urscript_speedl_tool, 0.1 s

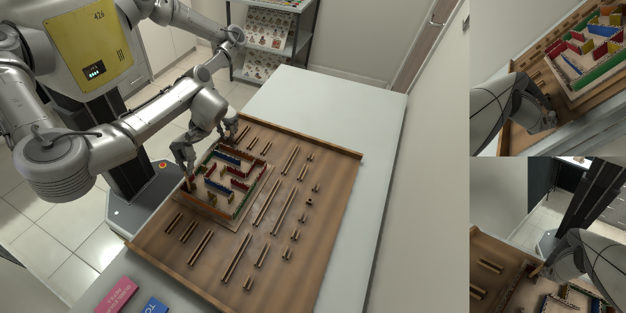R -164 604 467, 6 93 -37, -86 24 45, 0, tips 17 44 134, 18 57 136, 7 49 68, -11 47 60. L -54 665 685, 0 100 0, -87 0 50, 7, tips 16 -34 134, 17 -67 136, 7 -47 80, -11 -43 71. Base. Camera 698, -2 76 65, 100 3 0

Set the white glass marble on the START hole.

speedl(in_tool([0.002, 0.003, 0.022, 0.00, 0.00, 0.00]), a=5) # right
rq_move(255) # right
set_thumb([0.000, 0.000, 0.000]) # right
set_index([0.000, 0.000, 0.000]) # right
set_middle([0.000, 0.000, 0.000]) # right
set_ring([0.000, 0.000, 0.000]) # right
speedl(in_tool([-0.001, 0.001, 0.005, 0.00, 0.00, 0.00]), a=5) # left
rq_move(253) # left
set_thumb([0.003, -0.013, 0.000]) # left
set_index([0.005, 0.015, 0.000]) # left
set_middle([0.000, 0.000, 0.000]) # left
set_ring([0.000, 0.000, 0.000]) # left
set_base([0.000, 0.000, 0.00])
